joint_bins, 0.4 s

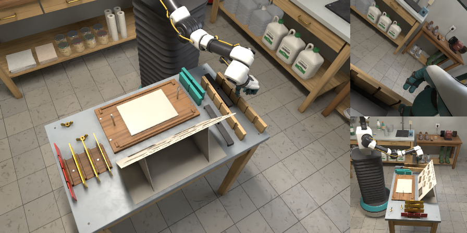R joints 54 4 52 38 -95 -71, 618 -162 89, -1 0 -100, 26 97 0, 30, tips 15 24 124, 24 68 126, 6 69 125, -10 40 66, -22 39 60. Torso joints 391. Base. Camera 904 -915 970, -38 41 -83, 70 71 4

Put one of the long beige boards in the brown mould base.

127 127 110 125 143 116 75 128 128 128 128 129 128 128 126 128 128 128 128 128 128 128 128 128 128 128
